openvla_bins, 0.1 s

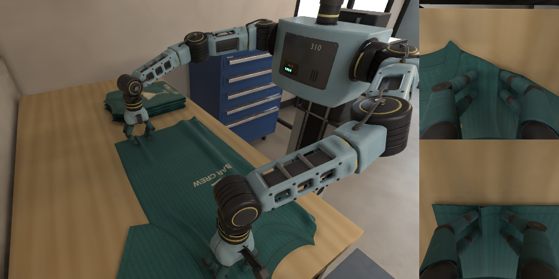R -276 -7 927, 0 82 57, 84 -31 44, 36, tips 18 -25 131, 19 27 131, -19 27 131, -19 -27 131. L 46 284 517, 0 82 57, -84 31 -44, 35, tips 19 25 131, 19 -27 131, -19 -26 131, -19 28 131. Base. Camera 546, 0 -82 -58

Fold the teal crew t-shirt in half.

129 128 128 128 128 128 59 128 129 128 128 127 128 128 127 128 128 130 128 129 128 129 128 128 128 60 128 127 128 128 129 128 128 129 128 128 127 128 128 128 128
